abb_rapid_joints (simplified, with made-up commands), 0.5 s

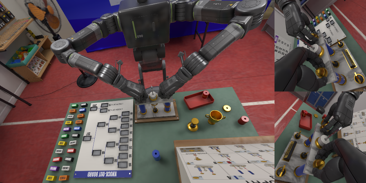R joints 96 41 -100 101 108 -49 -25, 447 -69 1066, 0 0 -100, 20 98 0, 20, tips 17 28 124, 24 63 126, 7 64 125, -10 41 57, -21 41 52. L joints 103 41 -109 100 118 -45 -34, 446 81 1066, 0 0 -100, -15 99 0, 21, tips 15 -28 124, 24 -64 126, 6 -64 125, -9 -41 57, -21 -41 52. Torso joints 390. Base. Camera 828 28 1641, -59 -15 -80, -1 98 -18
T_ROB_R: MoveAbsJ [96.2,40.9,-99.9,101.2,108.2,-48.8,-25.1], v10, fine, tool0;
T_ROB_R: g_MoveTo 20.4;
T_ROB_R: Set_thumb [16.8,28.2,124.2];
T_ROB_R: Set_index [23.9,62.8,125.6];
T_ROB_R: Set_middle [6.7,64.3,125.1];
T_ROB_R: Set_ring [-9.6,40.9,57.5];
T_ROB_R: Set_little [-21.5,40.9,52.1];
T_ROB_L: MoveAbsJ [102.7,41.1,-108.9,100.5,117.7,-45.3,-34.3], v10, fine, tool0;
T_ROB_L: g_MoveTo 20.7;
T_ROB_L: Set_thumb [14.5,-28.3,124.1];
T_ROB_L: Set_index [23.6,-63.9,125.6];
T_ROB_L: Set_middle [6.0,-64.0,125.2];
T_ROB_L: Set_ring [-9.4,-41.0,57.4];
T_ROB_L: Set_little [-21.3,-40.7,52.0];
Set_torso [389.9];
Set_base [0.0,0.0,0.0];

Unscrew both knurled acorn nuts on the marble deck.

T_ROB_R: MoveAbsJ [87.5,32.5,-87.7,83.7,121.7,-74.1,-66.5], v150, fine, tool0;
T_ROB_R: g_MoveTo 5.8;
T_ROB_R: Set_thumb [14.8,47.3,118.2];
T_ROB_R: Set_index [21.8,53.3,122.6];
T_ROB_R: Set_middle [6.3,56.1,122.0];
T_ROB_R: Set_ring [-10.6,41.8,56.6];
T_ROB_R: Set_little [-21.7,41.6,50.5];
T_ROB_L: MoveAbsJ [115.4,39.1,-123.6,113.7,81.4,-34.1,33.4], v150, fine, tool0;
T_ROB_L: g_MoveTo 5.7;
T_ROB_L: Set_thumb [16.6,-42.2,120.1];
T_ROB_L: Set_index [22.2,-54.8,122.5];
T_ROB_L: Set_middle [6.0,-57.0,122.2];
T_ROB_L: Set_ring [-10.1,-43.4,55.6];
T_ROB_L: Set_little [-21.1,-40.8,51.7];
Set_base [0.1,-0.1,0.0];
